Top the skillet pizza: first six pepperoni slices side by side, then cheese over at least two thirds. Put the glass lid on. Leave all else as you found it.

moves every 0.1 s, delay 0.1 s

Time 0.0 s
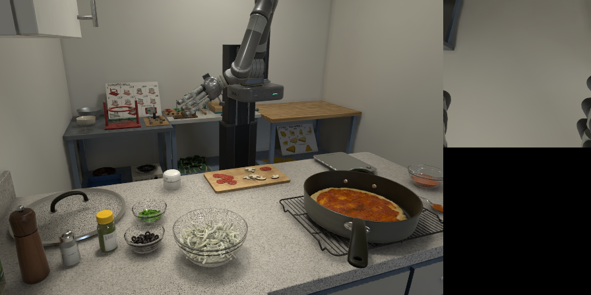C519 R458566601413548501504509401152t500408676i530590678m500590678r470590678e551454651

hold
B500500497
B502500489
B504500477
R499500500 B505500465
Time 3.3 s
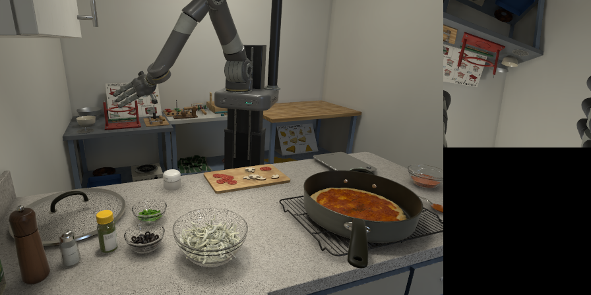C519 R388566642439548562433509427152t500408676i530590678m500590678r470590678e489454612

B512500531
R499501495 B517501543
B521501553
R501499500 B524501561
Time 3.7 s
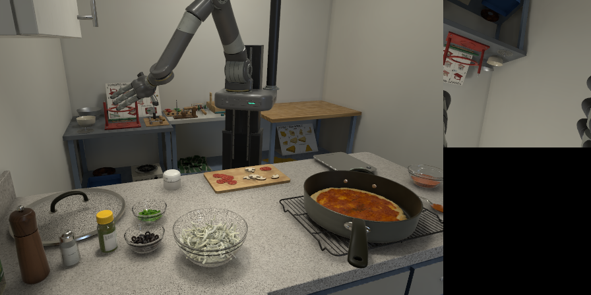C519 R390566618431549554443509419152t500408676i530590678m500590678r470590678e495454601

R501500499 B526502567
B528502572
B529502573
B529502574
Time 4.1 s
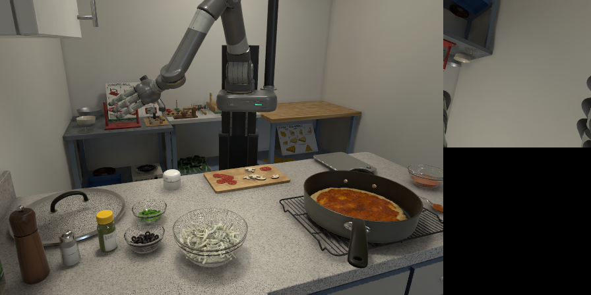C519 R402566578421548538462509408152t500408676i530590678m500590678r470590678e508454584

B527502572
B526502567
B524502560
B520501551
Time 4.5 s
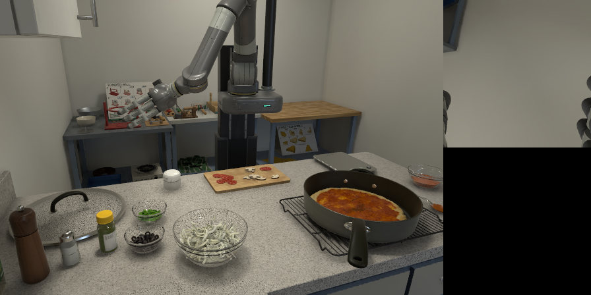C519 R422566542415548520482510402152t500408676i530590678m500590678r470590678e523454571

B516501541
B512501530
R499500501 B507501519
R499500501
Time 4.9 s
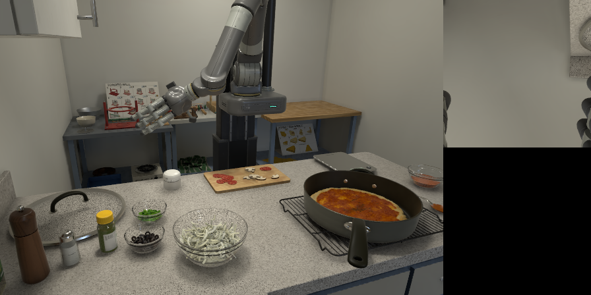C519 R433566528413548512492510401152t500408676i530590678m500590678r470590678e531454566

R498499502
hold
hold
hold
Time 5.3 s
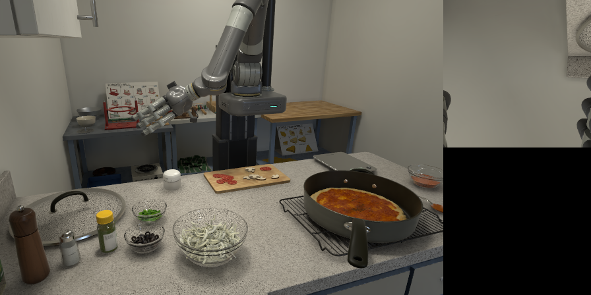C519 R433566528413548512492509401152t500408676i530590678m500590678r470590678e531454566

hold
B500500500
Ri500503499r500503499
Ri500513494r500513494
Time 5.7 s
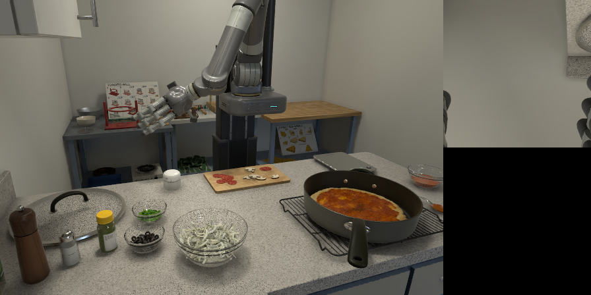C519 R433566528413548512492509401152t500408676i530591678m500590678r470591678e531454566

Ri500520490r500520490
Ri500528483r500528483
Ri500521485r500521485
Ri500514489r500514489
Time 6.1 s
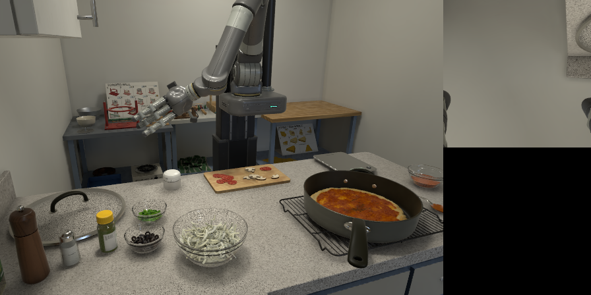C519 R433566528413548512492509401152t500407676i530619662m500590678r470619662e531454566

Ri500505496r500505496
Ri500505496r500505496
Rt500501500i500503497m500499500r500503497
R503502502499502499500t500509500m500491500
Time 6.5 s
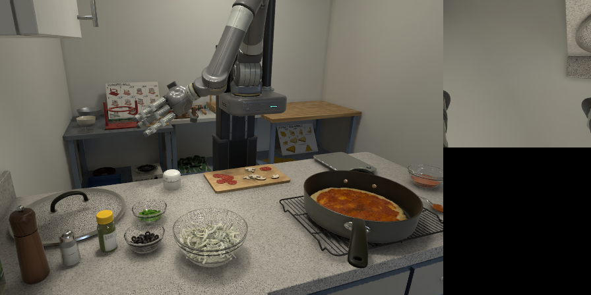C519 R433566528413548512492509401152t500407676i530623658m500590678r470623658e531454566

R507505506496504498500t500512500m500488500
R512509510494507496500t500511499m500489499
R516512514492511494500t500509499m500490499
R520514516490513493500t500507500m500489500
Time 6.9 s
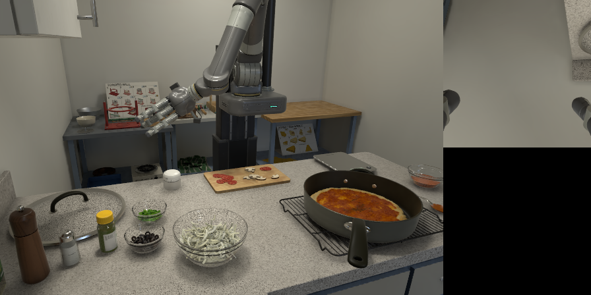C519 R437569531417553515484503401134t500420676i530622660m500577678r470622660e531453567

R523516516488515492500t500507500m500488500
R526517516487516491500t500507500m500488500
R528518514487516490500t500507500m500488500
R529517512487516490500t500508500m500488500
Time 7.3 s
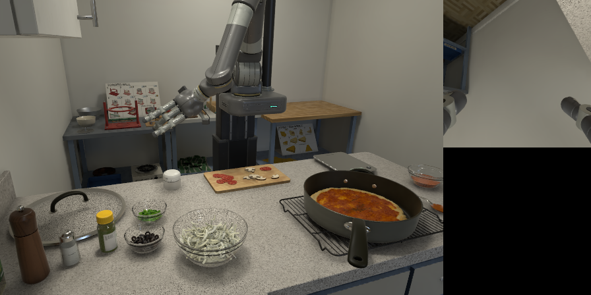C519 R448577539429567522461489408111t500428676i530622660m500562678r470622660e529451571

R530517509488516491500t500508499m500488500
R531516507488516491500t500509500m500488498
R532515504487516490500t500509500m500488492
R532512503487516490500t500510500m500488487
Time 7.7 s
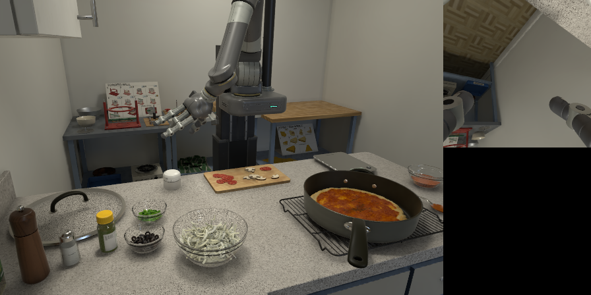C519 R462585543444580524438479424087t500437676i530622660m500547677r470622660e528449576

R532509501487516490500t500510500m500488485
R532506497487516490500t500510500m500489490
R532504495487516489500t500509498m500497495
R532502493487516489500t500511490m500498498
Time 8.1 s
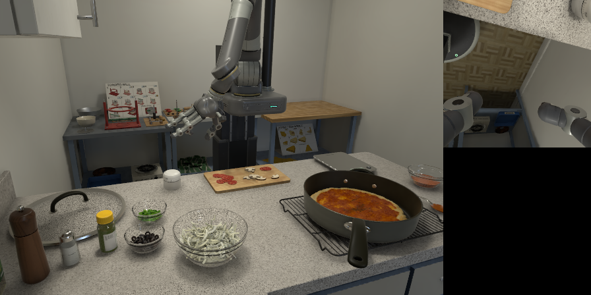C519 R479589542465592517417478449059t500449676i530622660m500532661r470622660e526445584

R531501491488516490500t500512486m500498499
R530500490488516490500t500512484
R530500488487516490500t500510491m500499500
R528502486487515490500t500505501i500501499m500491497r500501499
